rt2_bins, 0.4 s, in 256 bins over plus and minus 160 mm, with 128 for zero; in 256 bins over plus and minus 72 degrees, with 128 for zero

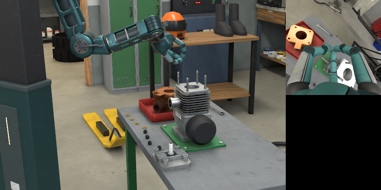R 456 -309 284, 70 -30 -65, -38 -93 2, 4, tips 0 -13 149, 8 5 147, -7 4 148. Base. Camera -1030 -1163 664, 78 55 -30, 57 -82 -3

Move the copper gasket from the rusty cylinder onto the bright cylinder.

0 129 147 107 115 116 139 213 128 128 128 128 128 128 128 128 128 128 128 128
